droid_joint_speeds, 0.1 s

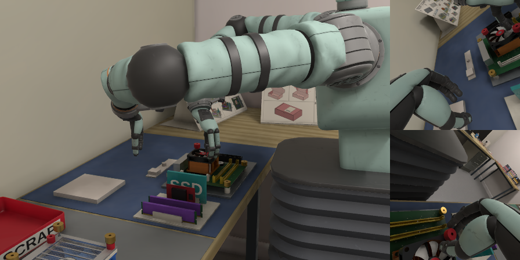R joints 89 47 -95 110 131 -50 -49, 349 -31 90, 0 -1 -100, -53 85 -1, 22, tips 13 22 105, 20 56 105, 5 57 105. L joints 76 58 -74 101 107 -52 -2, 497 99 130, 0 0 -100, -35 94 0, 28, tips 13 -19 105, 20 -60 106, 6 -59 105. Torso joints 257. Base. Camera 82 979 449, 28 -92 -27, -96 -29 0

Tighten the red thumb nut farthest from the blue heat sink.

[-0.05, -0.04, 0.06, -0.07, 0.11, -0.12, -0.14, 0.73, 0.000, 0.000, 0.000, 0.000, 0.000, 0.000, 0.000, 0.000, 0.000, 0.01, 0.00, -0.01, 0.01, -0.02, 0.00, 0.03, 0.65, 0.000, 0.000, 0.000, 0.000, 0.000, 0.000, 0.000, 0.000, 0.000, 0.000, 0.000, 0.000, 0.00]
